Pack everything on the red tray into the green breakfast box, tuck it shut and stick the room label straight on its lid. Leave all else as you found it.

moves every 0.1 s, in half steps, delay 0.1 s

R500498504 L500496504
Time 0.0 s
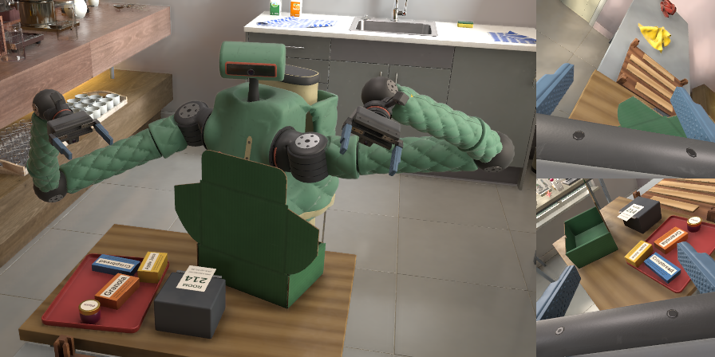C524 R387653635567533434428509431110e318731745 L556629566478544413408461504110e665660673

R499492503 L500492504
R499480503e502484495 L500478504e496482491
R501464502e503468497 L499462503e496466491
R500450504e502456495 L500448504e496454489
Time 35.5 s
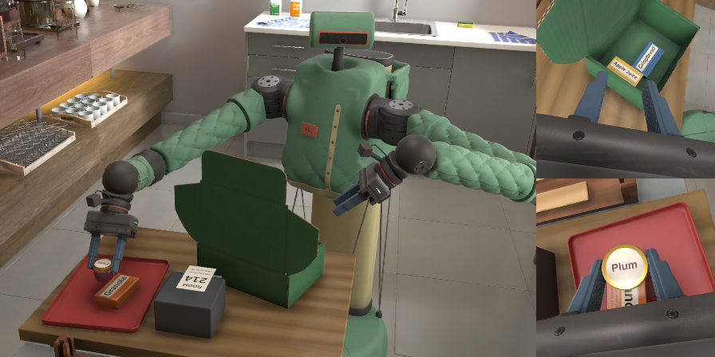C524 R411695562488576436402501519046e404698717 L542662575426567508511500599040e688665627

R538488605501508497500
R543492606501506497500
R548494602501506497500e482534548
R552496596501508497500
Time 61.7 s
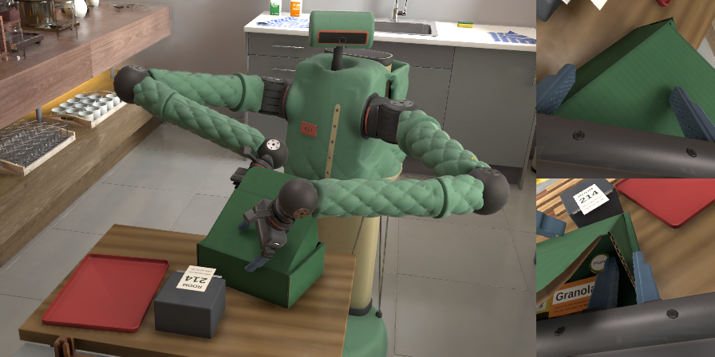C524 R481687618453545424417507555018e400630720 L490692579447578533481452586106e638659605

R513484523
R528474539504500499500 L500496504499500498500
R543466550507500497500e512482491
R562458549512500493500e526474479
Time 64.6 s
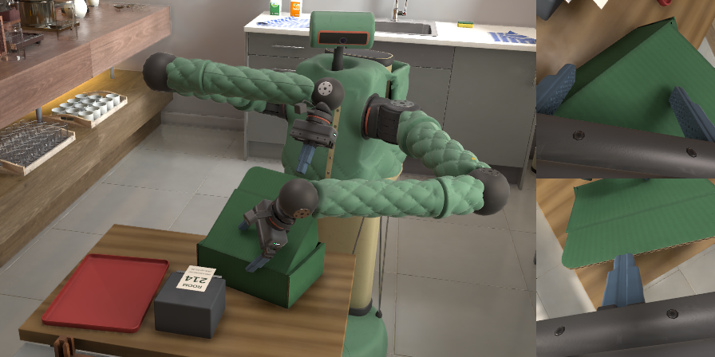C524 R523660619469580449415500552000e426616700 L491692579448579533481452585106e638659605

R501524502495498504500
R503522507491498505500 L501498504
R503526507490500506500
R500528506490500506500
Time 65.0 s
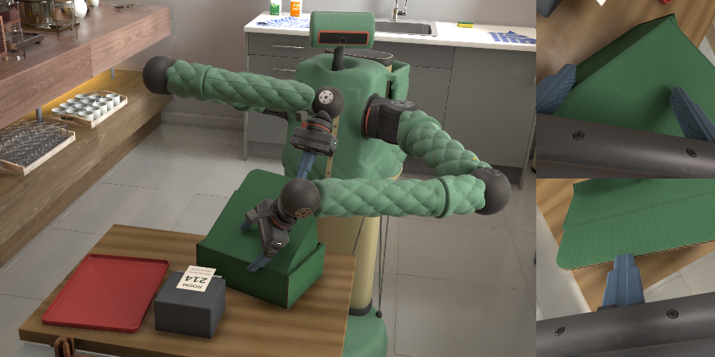C524 R523664619468578446414500552000e426617699 L491692579448579533481452586106e638659605

R500534504486500508500
R498540501484500508500e506514489
R496544495485500510500
R492544490485500510500
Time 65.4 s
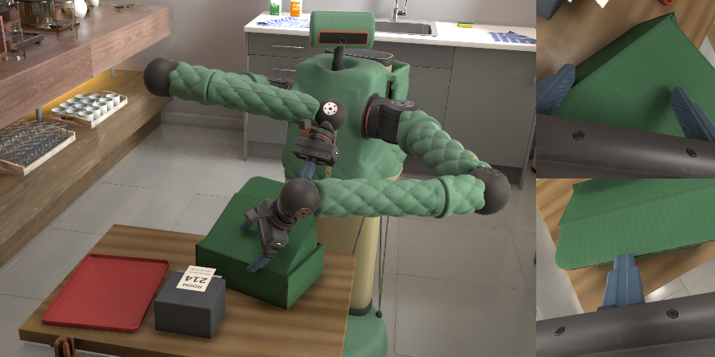C524 R524672621463569438414500552000e428618697 L491692578447579532482453586108e638659605

R490546485484500508500
R484542480484500508500
R481540477486500508500
R480534476488500507500 L502504510
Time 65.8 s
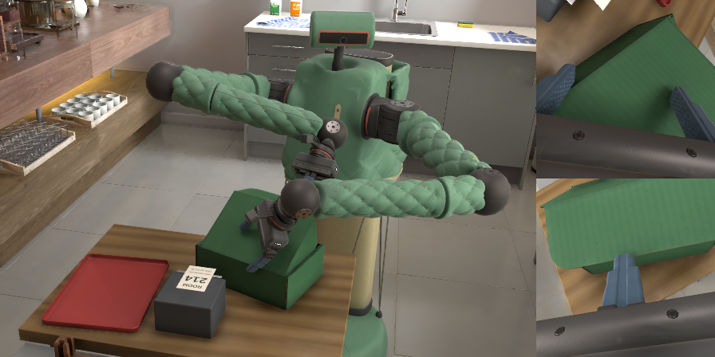C524 R523682618459560431414500551000e429622695 L491692578447578533481451585107e638659605

R478530472e501524491
R480526469e500520494
R479524467
R477520468
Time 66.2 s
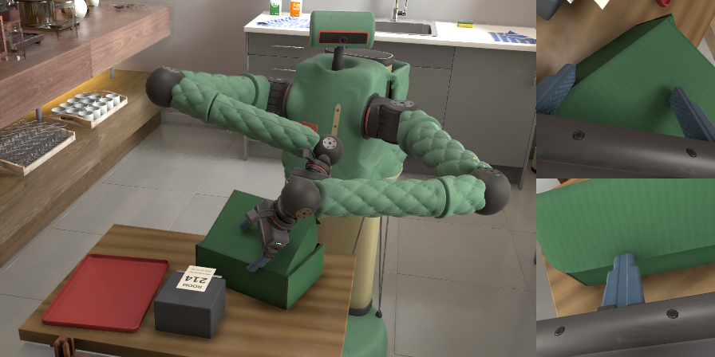C524 R520688613458557429414500551000e429624694 L491692578447578533481451585107e638659605

R480512471
R484504480
R491500488
hold
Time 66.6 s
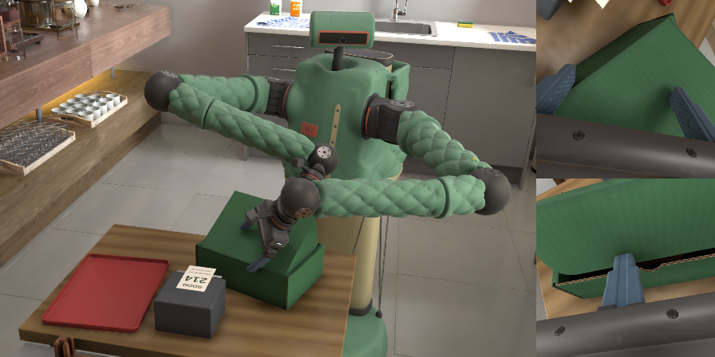C524 R516692607458556429414500551000e428627694 L491692579447579532481452586107e638659605

hold
hold
R498498501 L500504506
R497500499498502501500 L500508506
R497502497 L500512506
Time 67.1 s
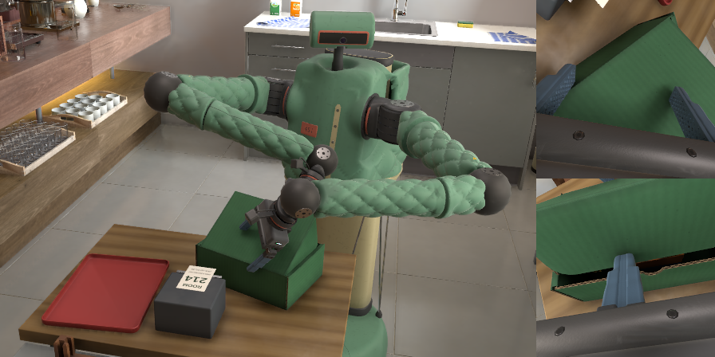C524 R516692606457556429414500552000e428628694 L491693579447579532481452586107e638659605

R497502497 L500516506
R497502499 L500516506
R501502504 L500514504
R504502511 L500512504
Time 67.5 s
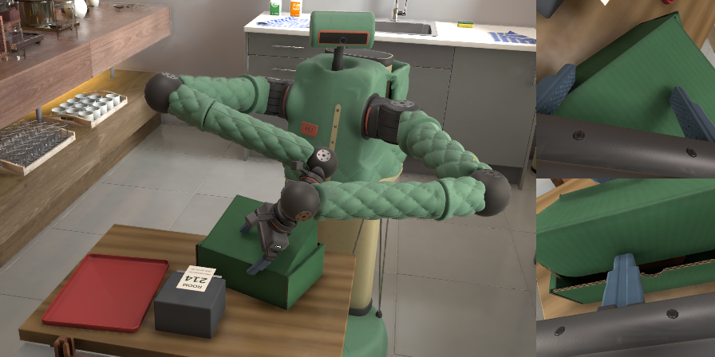C524 R516693606457556429415500552000e428628693 L491694579447579532481452586107e638660605

R510500520 L500514504
R519492531e509498495 L500514504
R525486544e512494493 L500516504
R528474549e511490496 L500520504
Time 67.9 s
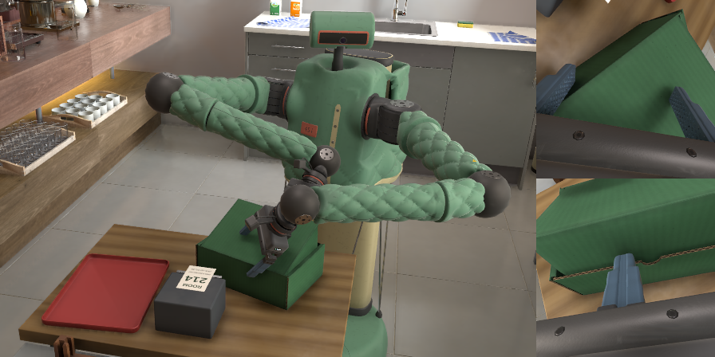C524 R519692611457556429415500552000e430627693 L491696579447578533482452586107e638661605

R526470546e509490496 L500524504
R516474530 L500528504
R508484516 L500528504
L499526503
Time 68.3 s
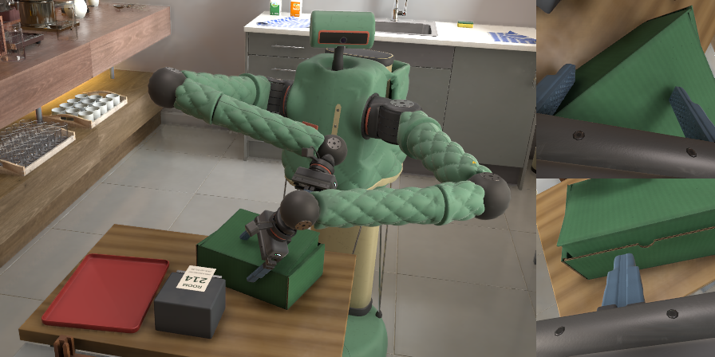C524 R523688618457556429415500552000e431624693 L491701579447578533482452586107e638663605

R500496504 L499518503
L499510503
hold
hold
hold
